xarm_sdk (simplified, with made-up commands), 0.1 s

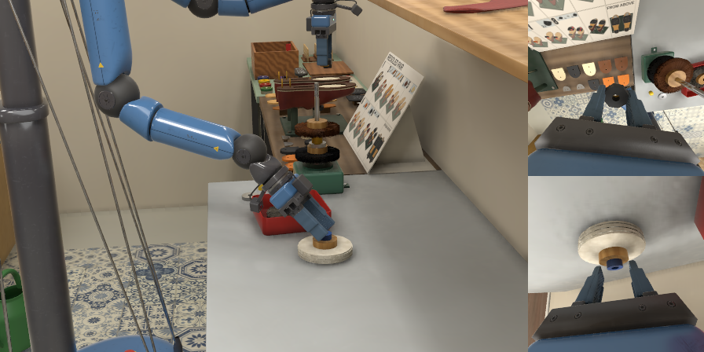R 465 -485 59, 58 -40 -71, 57 82 0, 46. L 680 76 308, 0 0 -100, -54 -84 0, 38. Base. Camera -57 -1913 682, 25 91 -32, 96 -28 -4
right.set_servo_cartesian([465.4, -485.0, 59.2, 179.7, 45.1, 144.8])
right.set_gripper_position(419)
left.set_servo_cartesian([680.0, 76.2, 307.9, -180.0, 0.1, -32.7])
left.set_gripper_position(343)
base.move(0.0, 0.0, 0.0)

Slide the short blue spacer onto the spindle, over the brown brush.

right.set_servo_cartesian([470.3, -488.5, 55.8, 179.7, 45.1, 144.8])
left.set_servo_cartesian([679.5, 76.6, 308.2, -180.0, 0.1, -32.7])
left.set_gripper_position(258)
base.move(0.0, 0.1, 0.0)
